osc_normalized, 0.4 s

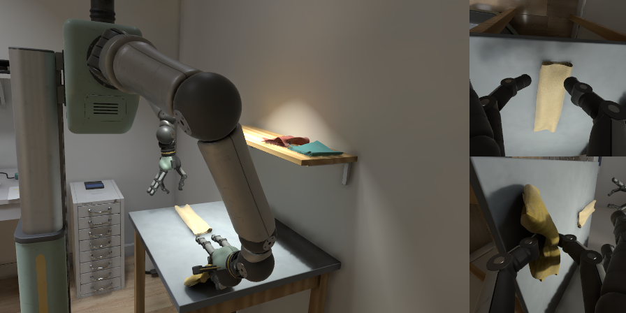R 291 -303 74, -6 84 -54, -3 54 84, 0, tips 0 -10 145, 23 80 144, 0 8 147, -23 78 145. L 344 301 93, 15 -8 -99, 99 8 15, 40, tips 0 30 145, 23 -100 132, 0 -28 147, -23 -100 131. Base. Camera -15 -1034 560, 42 88 -22, 91 -42 7

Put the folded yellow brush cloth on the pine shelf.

[0.037, 0.143, 0.187, -0.199, -0.013, 0.007, 1.00, 0.000, 0.000, 0.000, 0.000, -0.022, 0.005, 0.000, 0.000, 0.000, 0.000, 0.000, 0.000, 0.000, 0.000, 0.000, 0.000, 0.000, 0.000, 0.36, 0.000, 0.000, 0.000, 0.000, 0.000, 0.000, 0.000, 0.000, 0.000, 0.000, 0.000, 0.000, 0.000, 0.000, 0.000]
